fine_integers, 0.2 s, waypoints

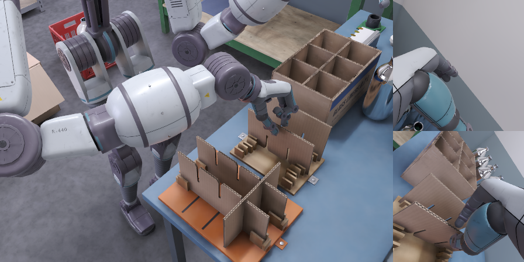R 550 131 885, 34 8 -94, 6 99 11, 6, tips 21 39 154, 24 77 155, 9 54 93. L 627 442 1160, 89 -21 -40, -26 -96 -9, 119, tips 21 14 152, 30 -130 154, 6 -130 154. Camera 930 -455 1603, -52 43 -74, 67 74 -5
55034,13120,88547,1164,27948,1388,583,2107,3947,15361,2357,7689,15482,891,5449,9295,62695,44240,116038,25341,-4176,16835,11900,2144,1350,15195,2993,-12957,15361,580,-13008,15449

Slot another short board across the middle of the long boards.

55037,13111,87234,1176,27940,1389,0,2107,4540,15261,2357,7190,15482,890,5426,9229,62696,44239,116011,25341,-4176,16834,11900,2137,1349,15195,2995,-12955,15362,580,-13005,15450
